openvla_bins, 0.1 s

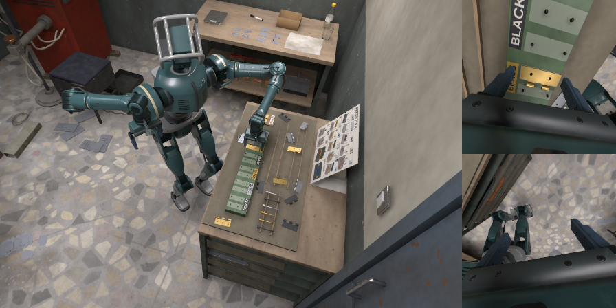R -357 -62 1244, -5 61 79, -77 48 -42, 110. L 127 -43 1623, -4 59 81, -96 -23 12, 85. Base. Camera 1317, 5 -61 -79

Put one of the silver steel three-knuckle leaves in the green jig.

128 128 128 128 128 128 255 138 123 127 128 116 114 198 128 128 128
